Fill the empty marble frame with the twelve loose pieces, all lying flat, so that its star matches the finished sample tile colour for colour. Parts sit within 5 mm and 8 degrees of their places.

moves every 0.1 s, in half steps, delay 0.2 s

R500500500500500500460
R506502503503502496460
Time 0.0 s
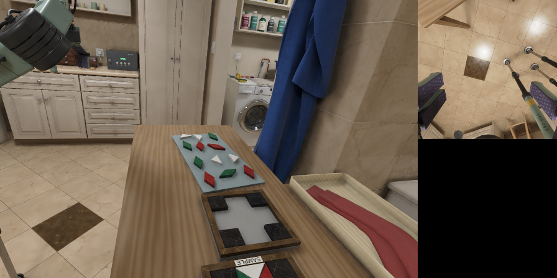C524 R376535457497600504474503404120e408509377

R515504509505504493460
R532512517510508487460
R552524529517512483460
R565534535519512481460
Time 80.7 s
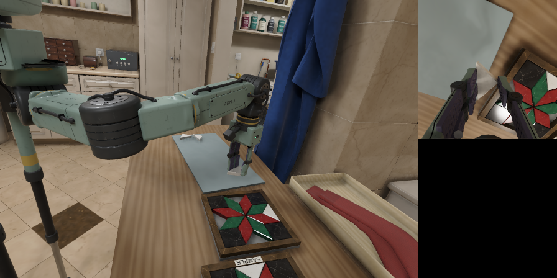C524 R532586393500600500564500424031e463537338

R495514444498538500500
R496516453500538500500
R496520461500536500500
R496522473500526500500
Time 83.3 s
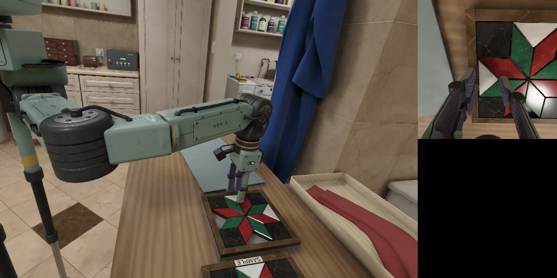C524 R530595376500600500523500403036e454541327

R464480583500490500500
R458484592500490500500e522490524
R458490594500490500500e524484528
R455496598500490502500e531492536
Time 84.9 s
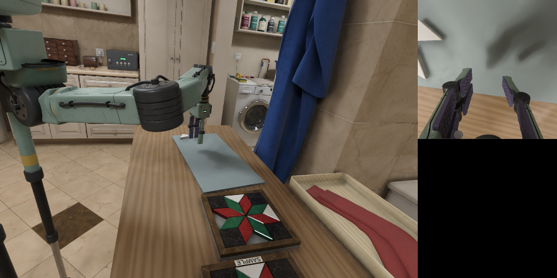C524 R496588453500600500550500413047e477533365

R459510588500490500500e513502583
R464512579500490500500e508504574
R476512559502492500500e504504551
R483514540502494500500e502508535
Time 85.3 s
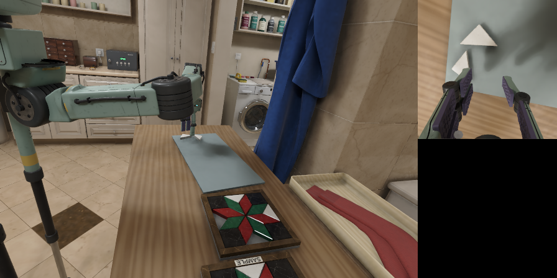C524 R487589472500600500555500417047e481533384

R491512519
R497506508
hold
hold
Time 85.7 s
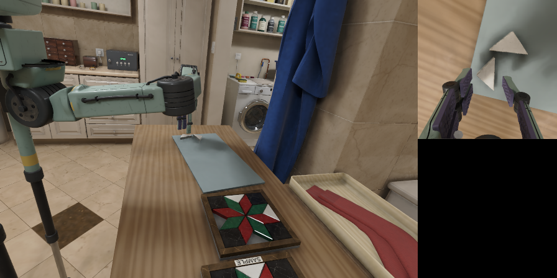C524 R482592483500600500560500420047e482534393

R500510498
R500520500
R500524500
R500524500
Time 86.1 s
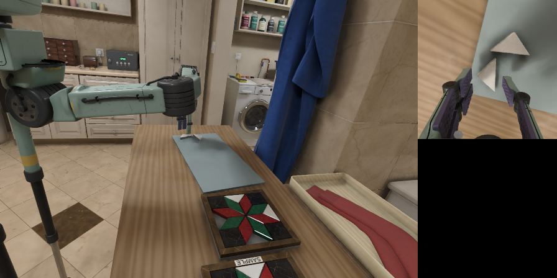C524 R482593484500600500560500420047e482535393

R500518500
R500510500
R500504500
hold
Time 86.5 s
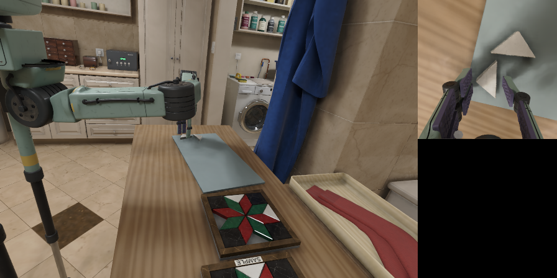C524 R482598484500600500560500420047e482538393

R500500500500500500475
hold
hold
hold
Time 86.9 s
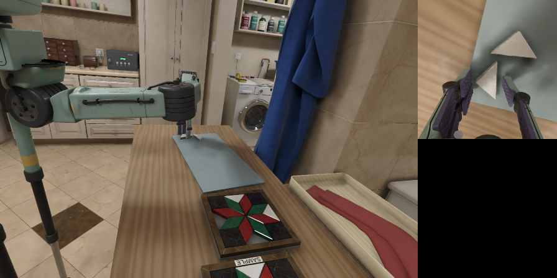C524 R482598484500600500560500420047e482538393

hold
hold
hold
hold
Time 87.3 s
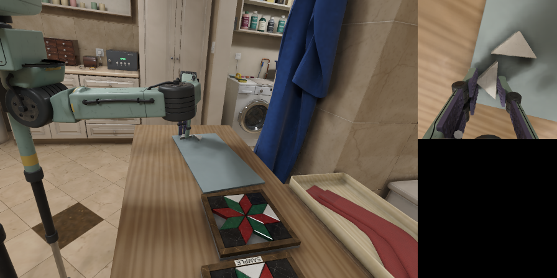C524 R482598484500600500560500420029e482538393

hold
R500492500
R500484498
R506470489
R511460473500502500500e496476473
R519460448500506500500e494474450
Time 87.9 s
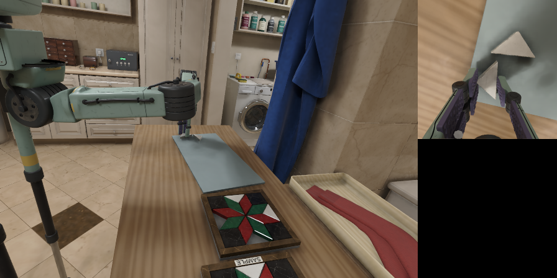C524 R482597483500600500560500420028e482537393

R528468428500508500500e491482430
R535478413500508500500e488492415
R538484405500508500500e484496414
R538490403498508502500e480500414
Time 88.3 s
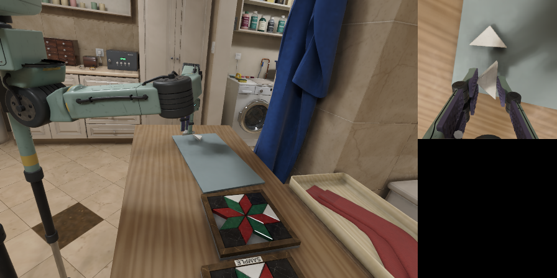C524 R486589475500600500557500418028e481533383

R539496401498508502500e475502417
R541500399498508500500e471504418
R541500399500508500500e468508422
R539500401500506500500e465506427
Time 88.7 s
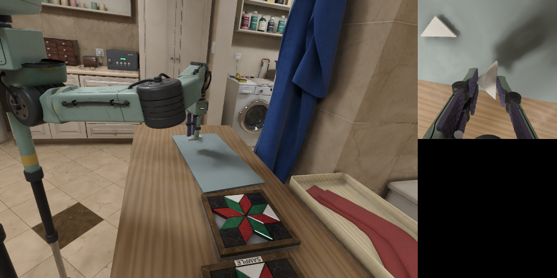C524 R495586452500600500552500414028e476533363

R538500403498506500500e464504433
R539500401498508500500e464504439
R538500403500508500500e463506443
R541500399500508500500e460502447
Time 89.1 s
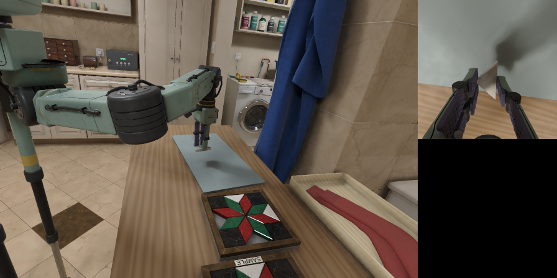C524 R504586430500600500547500412028e469534347

R541500401498508500500
R539500401498508500500
R539500401498508500500
R539500399500508500500e465502464
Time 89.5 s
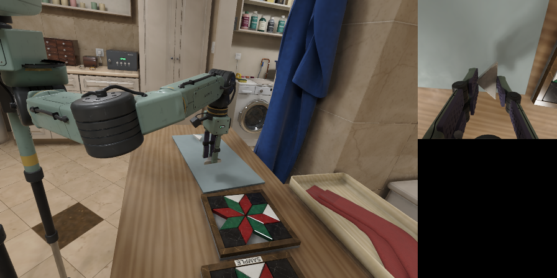C524 R512586408500600501542501409028e460536335

R539500399500508500500e470500471
R538500403498508500500e475498478
R538500403498508500500e481500483
R541502399498508498500e484502485
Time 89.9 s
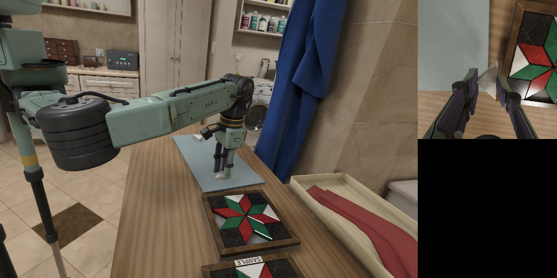C524 R521586386499600501536501407028e453537327

R539506399498508498500e488508488
R539510401498508500500e491506492
R538514405500508500500e498504498
R535518415500508498500e498506498
